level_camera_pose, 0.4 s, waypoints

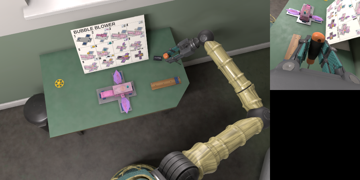R 194 1232 660, -75 65 -14, -18 0 98, 32. Base. Camera 2141, 0 94 35, 100 0 0
R549808415425565486482500598032 B500500500

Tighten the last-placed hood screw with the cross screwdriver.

R559801417403518482482501598029
